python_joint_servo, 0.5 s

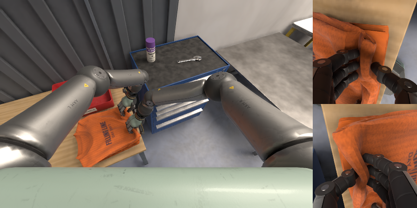R joints 71 1 -117 75 -36 2 49, 425 154 887, -12 43 -89, -40 80 44, 5, tips 0 -15 145, 23 5 147, 0 8 148, -23 3 147. L joints 76 -2 -135 43 -74 15 -104, 545 209 889, -21 38 -90, 40 -81 -43, 19, tips 0 19 145, 23 -18 147, 0 -18 146, -23 -18 147. Torso joints 928. Base. Head 0 57. Camera 126 1 1640, 54 0 -84, 0 -100 0
right.servo_j([1.240, 0.012, -2.047, 1.311, -0.628, 0.033, 0.847])
right.gripper.move(0.005)
right.move_thumb(0.000, -0.015, 0.145)
right.move_index(0.023, 0.005, 0.147)
right.move_middle(0.000, 0.008, 0.148)
right.move_ring(-0.023, 0.003, 0.147)
left.servo_j([1.321, -0.030, -2.349, 0.744, -1.292, 0.270, -1.810])
left.gripper.move(0.019)
left.move_thumb(0.000, 0.019, 0.145)
left.move_index(0.023, -0.018, 0.147)
left.move_middle(0.000, -0.018, 0.146)
left.move_ring(-0.023, -0.018, 0.147)
torso.move(0.928)
base.move(0.000, 0.000, 0.000)
head.move(0.000, 1.000)

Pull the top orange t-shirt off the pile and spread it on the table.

right.servo_j([1.240, 0.011, -2.048, 1.309, -0.628, 0.032, 0.847])
right.gripper.move(0.000)
right.move_thumb(0.000, 0.006, 0.135)
right.move_index(0.023, -0.005, 0.142)
right.move_middle(0.000, -0.006, 0.142)
right.move_ring(-0.023, -0.008, 0.142)
left.servo_j([1.341, 0.015, -2.299, 0.880, -1.304, 0.218, -1.737])
